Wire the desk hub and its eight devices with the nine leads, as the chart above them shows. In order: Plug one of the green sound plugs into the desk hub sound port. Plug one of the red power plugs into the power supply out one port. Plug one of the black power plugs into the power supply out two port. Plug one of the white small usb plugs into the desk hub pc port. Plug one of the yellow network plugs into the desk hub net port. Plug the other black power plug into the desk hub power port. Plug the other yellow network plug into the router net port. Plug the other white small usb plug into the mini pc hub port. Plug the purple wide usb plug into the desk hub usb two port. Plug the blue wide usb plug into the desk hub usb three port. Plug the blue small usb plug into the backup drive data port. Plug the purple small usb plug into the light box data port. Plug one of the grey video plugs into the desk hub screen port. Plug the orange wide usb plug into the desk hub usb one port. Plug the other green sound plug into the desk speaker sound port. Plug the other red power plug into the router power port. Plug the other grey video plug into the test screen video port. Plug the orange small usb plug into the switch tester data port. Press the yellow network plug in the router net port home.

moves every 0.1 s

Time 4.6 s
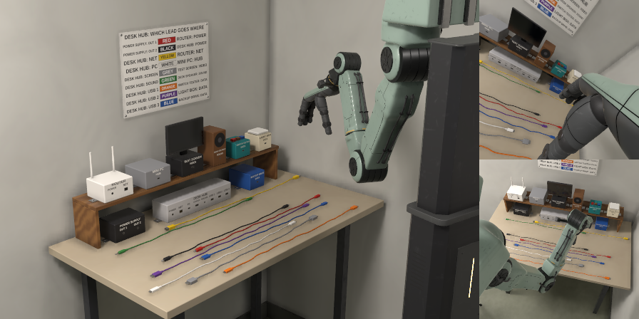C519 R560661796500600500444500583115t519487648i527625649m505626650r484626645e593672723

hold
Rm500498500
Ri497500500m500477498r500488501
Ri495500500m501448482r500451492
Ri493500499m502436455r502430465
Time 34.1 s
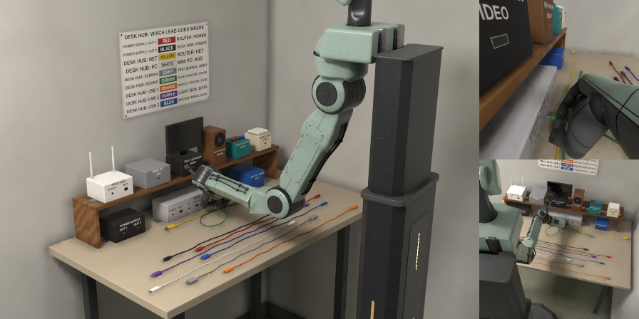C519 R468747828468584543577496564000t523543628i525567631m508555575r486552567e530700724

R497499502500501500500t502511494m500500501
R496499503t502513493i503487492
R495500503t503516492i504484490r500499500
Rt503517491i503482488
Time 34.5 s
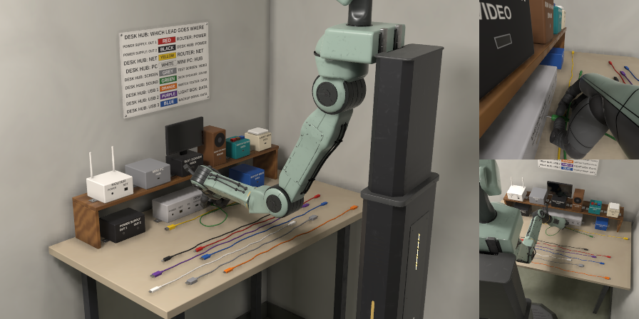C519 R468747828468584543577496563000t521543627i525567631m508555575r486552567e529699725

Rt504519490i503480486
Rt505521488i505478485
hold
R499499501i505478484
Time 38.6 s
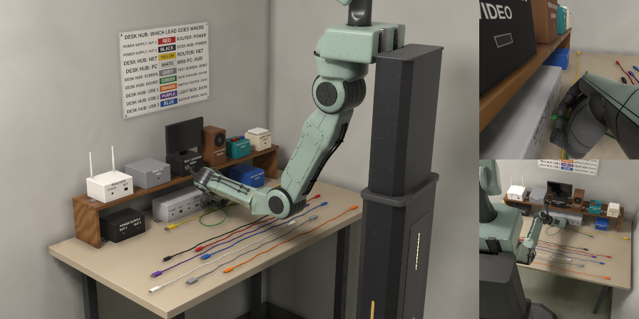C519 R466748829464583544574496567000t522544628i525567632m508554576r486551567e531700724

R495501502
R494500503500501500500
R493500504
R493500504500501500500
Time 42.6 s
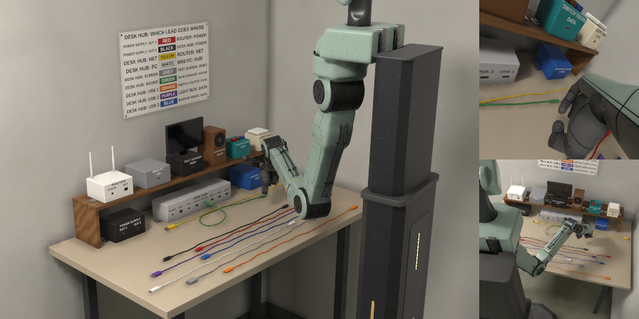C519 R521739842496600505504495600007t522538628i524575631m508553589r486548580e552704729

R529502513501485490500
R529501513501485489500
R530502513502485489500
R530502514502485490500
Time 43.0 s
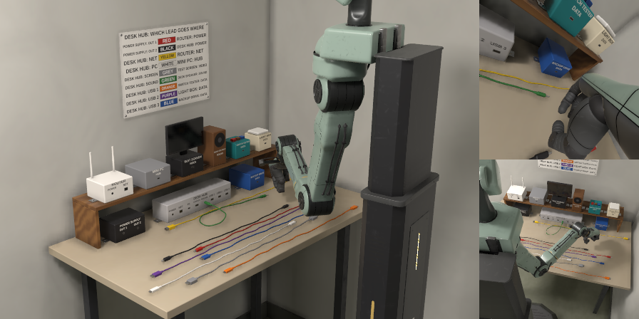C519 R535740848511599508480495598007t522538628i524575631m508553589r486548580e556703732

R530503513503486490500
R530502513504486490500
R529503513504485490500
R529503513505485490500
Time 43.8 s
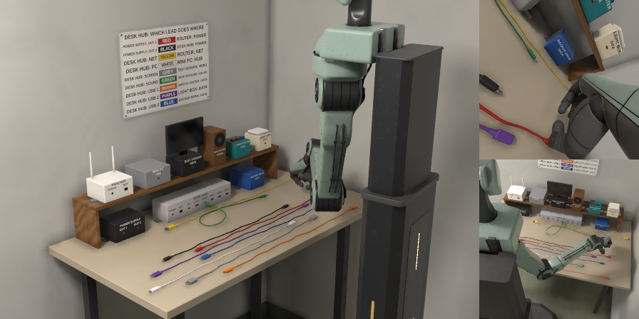C519 R562742861530590532437494577007t522538628i524575631m508553589r486548580e564701737

R529504513508485493500
R529503512507486493500
R525502510506488494500
R519502508506491496500
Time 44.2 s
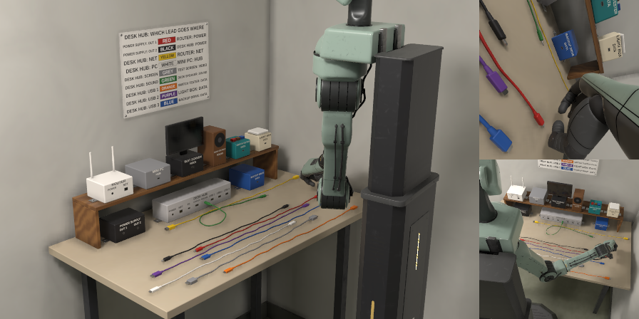C519 R574743867530583547422493562007t522538628i524575631m508553589r486548580e570700739

R511502504504495497500
R503500501501498499500
hold
hold
hold
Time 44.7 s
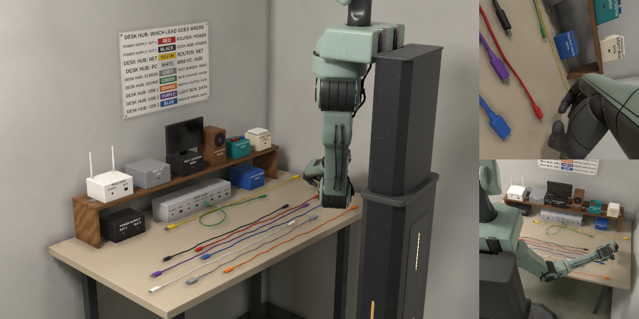C519 R575743868530582550420493560007t522538628i524575631m508553589r486548580e571700740

R500500500
R498504496500502500500
R493510489500505500500
R491515486500506500500
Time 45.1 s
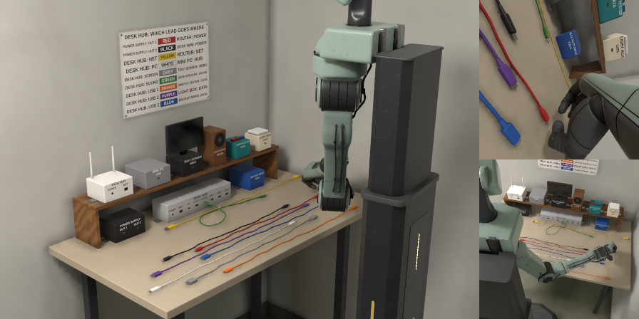C519 R574746865531582548422493562007t522538628i524575631m508553589r486548580e570701737

R493516489500505500500
R496516494500503500500
R498515498
R499511499
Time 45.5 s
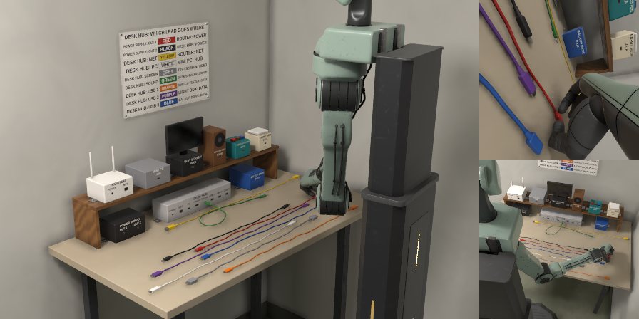C519 R572752862534582547425493566006t522538628i524574630m508553589r486548580e568703733

hold
Rt501500501
R500505499t501500502
hold
Rt501503501i500497500
Rt501504501i500495500
hold
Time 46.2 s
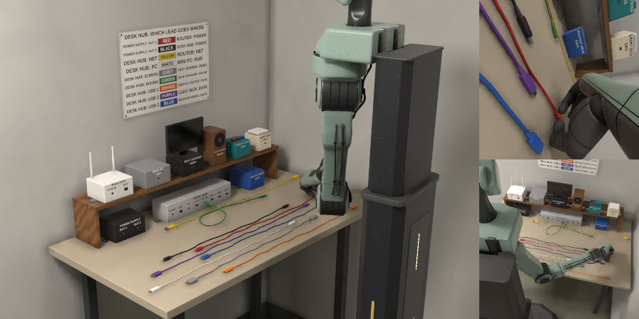C519 R572752862534582547425492566003t521540628i524573630m508553589r486548580e568703733

Ri500495500
Rt501502500i501495500
Rt501502500
Rt501502499i500497499
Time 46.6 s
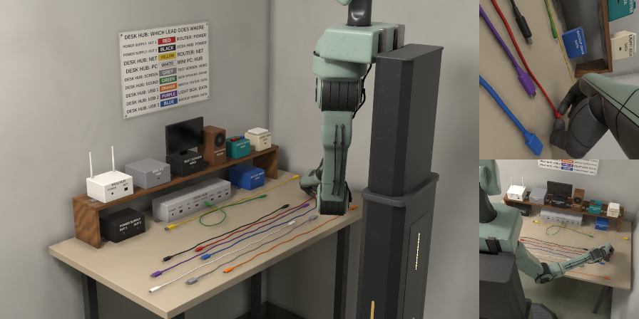C519 R572752863533582547425492566000t522543629i524570631m508553589r486548580e568703733

Rt502510494i502489494m500500497r500501497
Rt503518489i504482489m500499496r500500496
Rt503520488i504480488
R501501498t503521488i504479488m500500496r500500497
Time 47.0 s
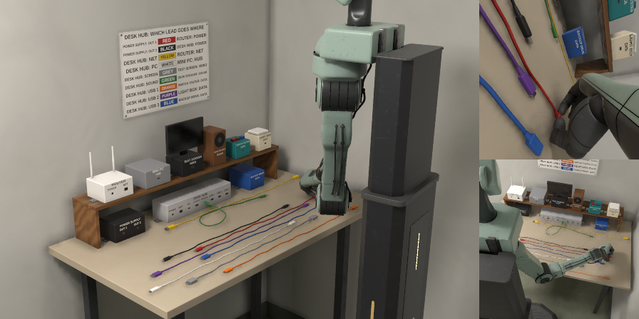C519 R572752863533582547425492566000t522544627i524569630m508552586r486548576e568703733

R501494498t504521488m500500496r500500497
R501488499i504479487m500500496r500500497
R500484500t503518490i503482489m500500496r500501497
R500488500t502514493i502486492m500500496r500501497
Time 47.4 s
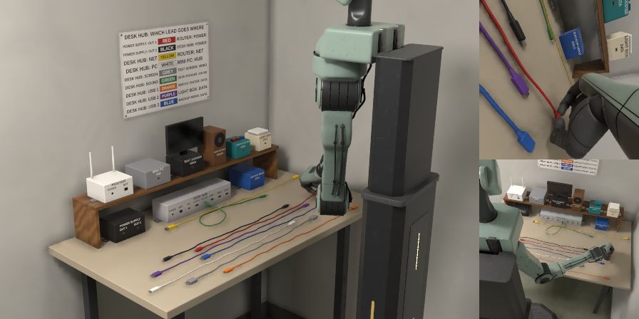C519 R572748862534582547425493566000t522544628i525568631m508552581r486549572e568703733

R500494500t502510495i502490494m500500496r500501497
Rt502509495m500500497r500501497
Rm500501497r500501497
hold
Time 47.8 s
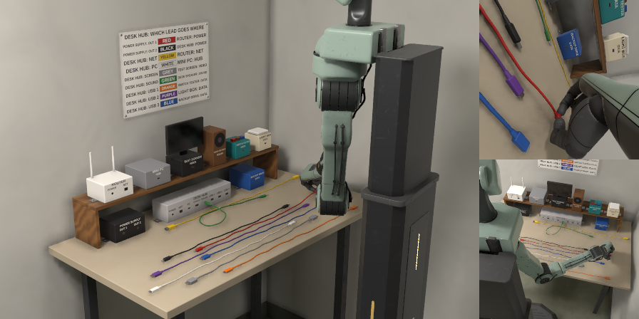C519 R572747862534582547425493566000t522543628i525568630m508553576r486550569e568703733

R493496499500499500500i501491495m500502499r500502499
R481489497500495500500
R470483495500492500500
R461479493500490500500
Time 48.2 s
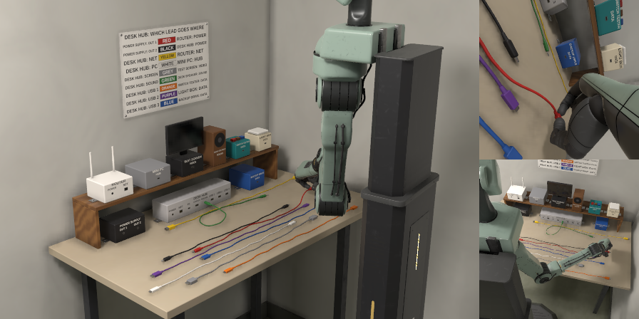C519 R564742861530582549421493561000t522543628i524568630m508554575r486552567e567703732

R457477492499488500500t502511495i502490494
R456477492499487500500t503513494i503487493
R456479491499487500500t503516492i503485491
R456481488499488501500t503518490i503483489
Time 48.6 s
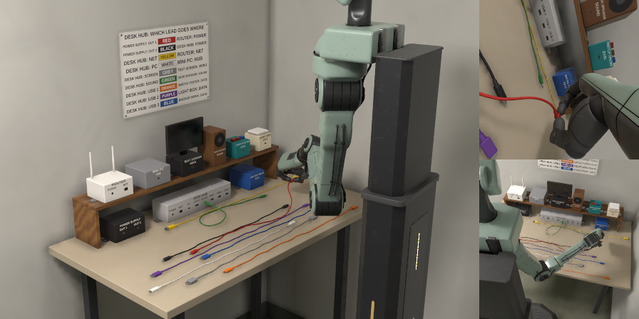C519 R545732857522582553411494545000t522544628i527568630m508554575r486552567e563703733

R455483485500488501500t503519489i502481488
R455485482500487501500t504521487i502479486
R456488479499487501500i504479486
R456491477499488501500
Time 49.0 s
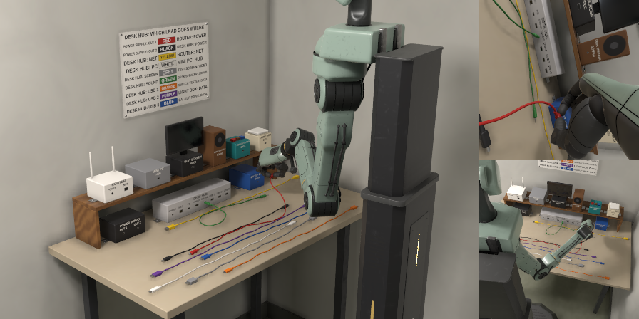C519 R524726849511582556404493528000t520544628i525568631m508554575r486552567e559703731

R457495476499488500500
R458497474499488500500
R459499471499488501500
R460502469499489501500t505519489i504481487
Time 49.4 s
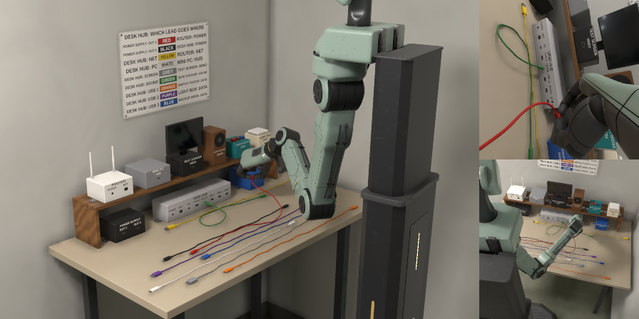C519 R507724839502583556401494513000t521544628i525568631m508554575r486552567e555704728

R462504469500490501500t505521487i504479485
R463506467500489500500
R463507467499489500500t505519489i504481487
R463507467499490501500t505517491i503483489
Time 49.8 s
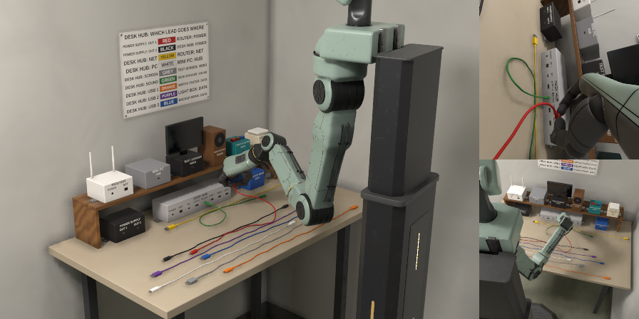C519 R488726823492583556400494494000t521544628i525568631m508554575r486552567e553706722

R463507467499490501500t505519489i504481487
R463506467499490501500t506522487i505479485
R464507467499490500500
R464507467500489500500t505520488i504481487
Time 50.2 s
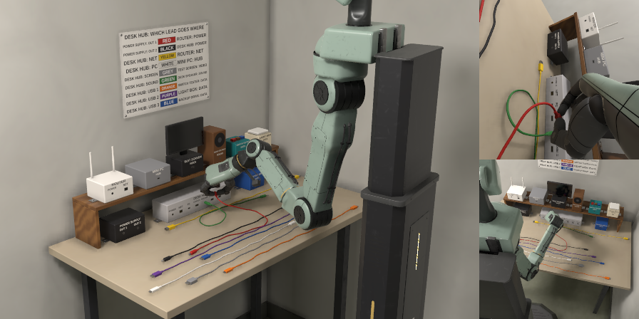C519 R471729808484583553402494480000t521544628i524568631m508554575r486552568e551707717

R463507467500489501500i504480486
R463507466499490501500t506522487i505479485
R464506466499490500500
R463506467499489500500
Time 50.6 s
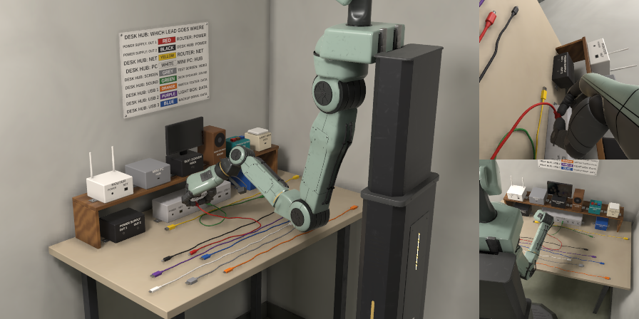C519 R455732792476583550407494465000t521544628i524568631m508554575r486552568e548707715

R463507468499489501500
R463507467499490501500
R464506467499490500500
R463505467500490500500
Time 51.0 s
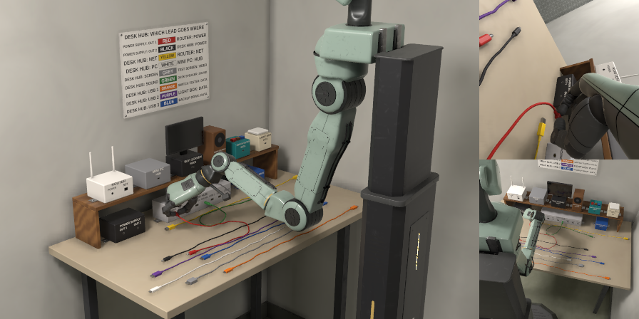C519 R438736777469584545413494451000t521544628i524568631m508554575r486552568e542706715

R463506467500489501500
R463507467499489501500
R463506467499490501500
R463506467499490500500
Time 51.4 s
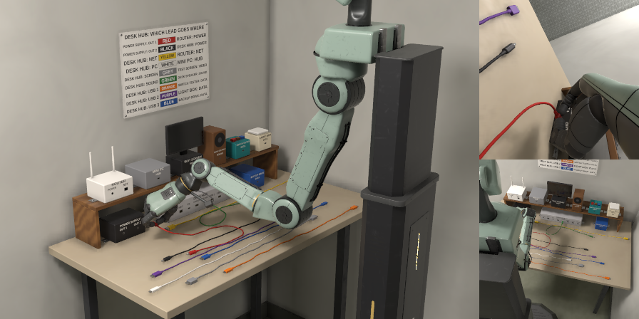C519 R421739762462584539422494438000t521544628i524568631m508554575r486552568e534704715

R465508474499491500500
R467512487500493501500
R472515499500495501500
R480514508
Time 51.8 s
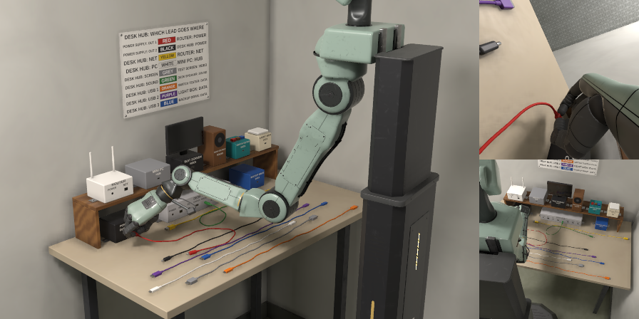C519 R408743755459584535429494430000t521544628i524568631m508554575r486552568e524699718

R488509509
R496504506
Rt505520489i504481487
Rt505516491i504484489m500500499r500500499
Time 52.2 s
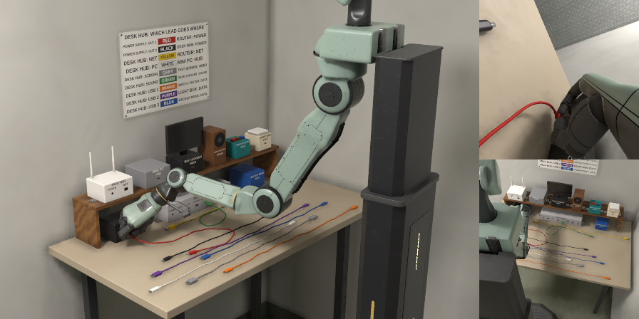C519 R403747757458584534430494429000t521544628i525568631m508554575r486552568e521697720

R500500500t504512494i502488492m500500498r500501498
Rt504509496i502490494m500500499r500500499
hold
R498500502m500500501
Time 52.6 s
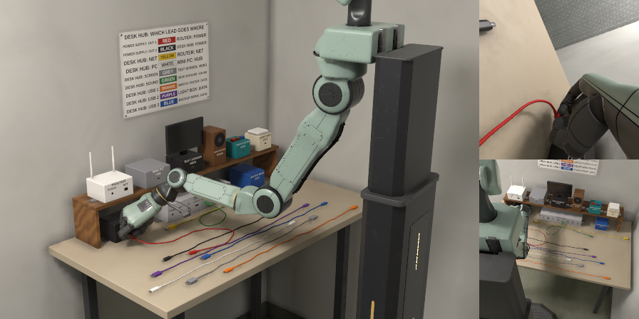C519 R403747757458584534430494429000t523543629i524568630m508555574r486552566e521697720

R496500504499500500500
R496499504
R497499504
R498500503
